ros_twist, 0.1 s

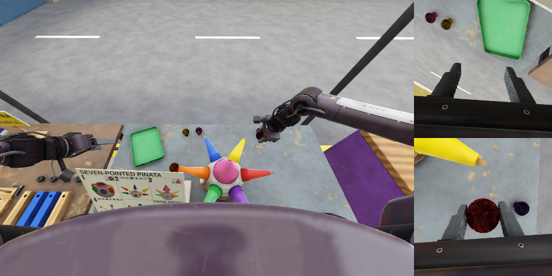R 498 -264 987, 21 12 -97, 98 -5 20, 43. L 395 404 1087, 55 -26 -80, -14 91 -39, 62. Base. Head 0 57. Camera 124 1 1558, 54 0 -84, 0 -100 0

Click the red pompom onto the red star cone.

right_twist: {linear: {x: -0.073, y: -0.044, z: -0.003}, angular: {x: 0.00, y: -0.01, z: 1.24}}
right_gripper: {position: 0.037}
left_twist: {linear: {x: 0.000, y: 0.000, z: 0.000}, angular: {x: 0.00, y: 0.00, z: 0.00}}
left_gripper: {position: 0.062}
cmd_vel: {linear: {x: 0.000, y: 0.000}, angular: {z: 0.00}}
head: {pan: 0.00, tilt: 0.00}
